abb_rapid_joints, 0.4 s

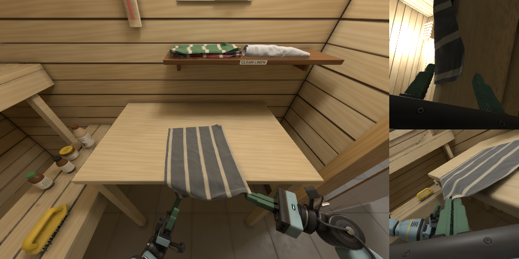R joints 7 37 2 126 -69 46 -63, 379 -180 825, 43 90 -9, 87 -44 -22, 2. L joints 25 3 -25 60 -7 81 72, 396 70 691, 59 -41 70, 77 0 -64, 63. Torso joints 353. Base. Head 0 42. Camera 216 0 1261, 74 0 -67, 0 -100 0
T_ROB_R: MoveAbsJ [7.1,37.4,1.9,126.2,-68.7,46.0,-62.6], vmax, fine, tool0;
T_ROB_R: g_MoveTo 1.8;
T_ROB_L: MoveAbsJ [25.0,2.6,-25.5,60.4,-6.7,81.0,71.5], vmax, fine, tool0;
T_ROB_L: g_MoveTo 63.0;
Set_torso [353.0];
Set_base [0.0,0.0,0.0];
Set_head [-0.1,42.0];

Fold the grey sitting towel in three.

T_ROB_R: MoveAbsJ [7.1,37.4,1.9,126.2,-68.7,46.1,-62.7], vmax, fine, tool0;
T_ROB_R: g_MoveTo 0.3;
T_ROB_L: MoveAbsJ [26.7,2.4,-25.5,62.7,-6.8,76.8,72.0], vmax, fine, tool0;
T_ROB_L: g_MoveTo 59.0;
Set_base [0.1,0.0,0.0];
Set_head [-0.2,41.9];
